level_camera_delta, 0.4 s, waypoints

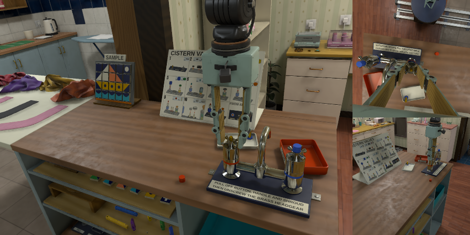R 113 394 622, 0 100 0, -89 0 46, 44. Camera 1399, -5 46 89, 99 10 0

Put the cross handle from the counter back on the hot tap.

R500503500500500500519
